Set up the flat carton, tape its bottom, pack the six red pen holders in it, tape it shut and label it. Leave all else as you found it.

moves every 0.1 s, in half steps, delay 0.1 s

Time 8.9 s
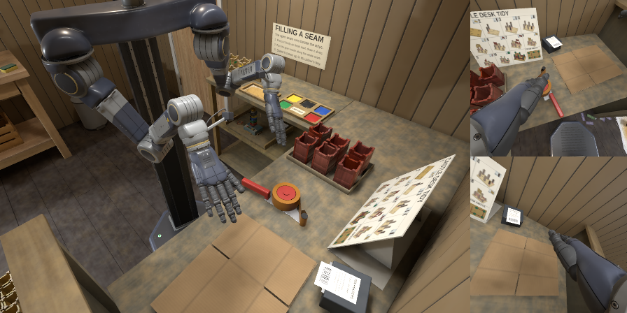C543 R483640366500600500548500412028t555604574i526641600m505653602r482645598l460622586e428643423 L517651447439577482434464566029t555396575i526359601m505346602r482355598l460379588e487641524

L449528448493484532500e456528458
L449520441493484532500e458528454
L451512437493484532500e462526449
L454506434495484531500e467524445
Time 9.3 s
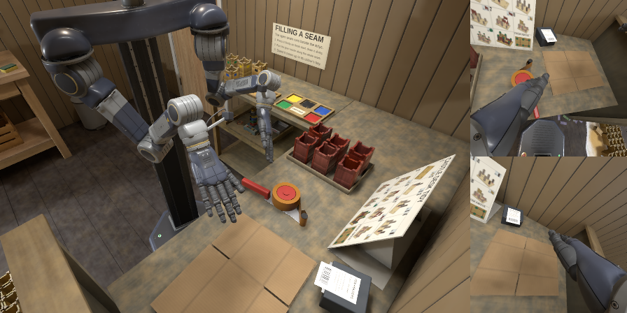C543 R483640366500600500548500412029t555604574i526641600m505653602r482645598l460623586e428643423 L504656433423556468438450560029t555396575i527359601m505346602r482355598l460379588e475649512

Rl500501498 L457502432499482530500e475522444
L462496431501482529500e483520444
L469490431502482528500e487516443
L475488432505480528500e494514443
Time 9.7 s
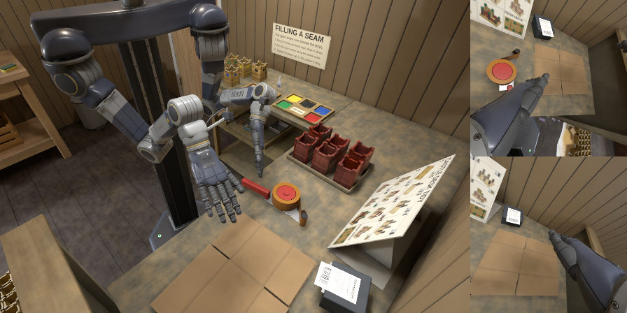C543 R483640366500600500548500412029t555604574i526641600m505653602r482645598l461622587e428643423 L497655417418537457443436552029t555396575i527359601m505346602r482355598l460379588e471653500

L480484436507480524500e501512446
L485482437508480521500e507510447
L490480441508482519500e512508448
L497478443509482516500
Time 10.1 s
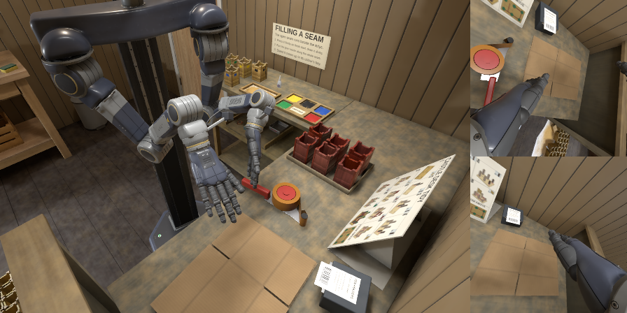C543 R483640366500600500548500412029t555604574i526642600m505653602r482645598l461622587e428643423 L494651402419526447449424540029t555396575i527359601m505346602r482355598l460379588e472656488

L502478447511482512500
L503478452510482508500
Ri500501499 L508480455509480506500e532500465
L514482461510480503500e538500471
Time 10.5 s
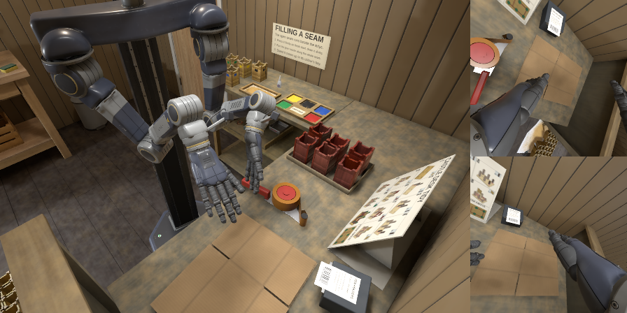C543 R483640366500600500548500412029t555604574i526642600m505653602r482645598l461622587e428643423 L496646391425524438450418528029t555396575i527359600m505346602r482355598l460379588e478656479

L520484466511478502500e543498470
Ri500501498 L518486470510482500500e540496474
L519490475510482498500e539494480
L520492479509482496500e537492484
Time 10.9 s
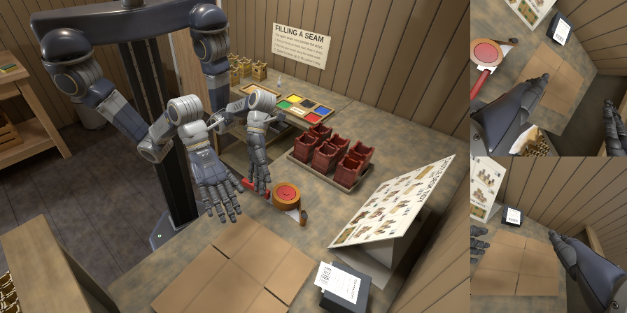C543 R483640366500600500548500412029t555604574i526642599m505653602r482645598l461622587e428643423 L501644384434529430448416515029t555396575i527359600m505346602r482355598l460379588e485656475

Ri500500499 L520494483509482496500e537492486
L521494488508482497500e536492489
Ri500501499 L523496491507484495500e533494491
Ri501504495 L521498495507486495500e530492494
